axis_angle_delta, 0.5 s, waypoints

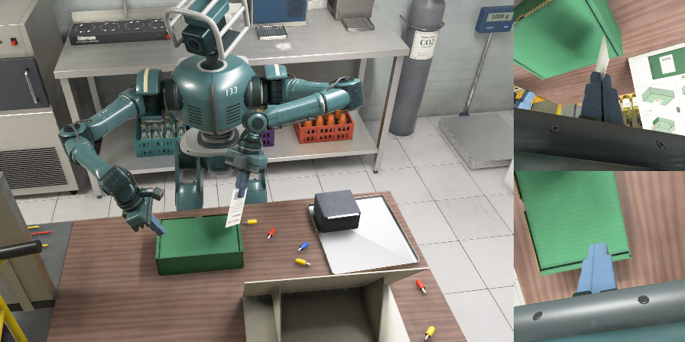R 553 -154 147, -1 43 -90, 100 4 0, 0. L 474 74 204, 45 -23 -86, 59 80 9, 0. Base. Camera 1486 67 1132, -77 4 -64, 6 100 0

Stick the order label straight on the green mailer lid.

right position: 0.0 0.0 0.0; rotation: -0.24 0.97 0.10 0.1; gripper: 0.0
left position: 0.8 -8.2 -1.4; rotation: 0.73 -0.50 -0.46 44.9
base: 0.0 0.0 0.0
